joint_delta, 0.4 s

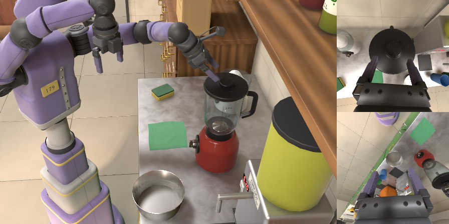R joints 148 -13 -127 45 -20 104 -134, 325 59 1360, 0 0 -100, 0 100 0, 68. L joints 101 45 -72 68 51 -89 -128, 514 329 1276, 56 39 -73, 58 -81 2, 66. Torso joints 499. Camera 1006 -475 1921, -49 57 -66, 76 65 0

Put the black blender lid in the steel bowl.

R501501501502501500501500 L506474495432490527458500
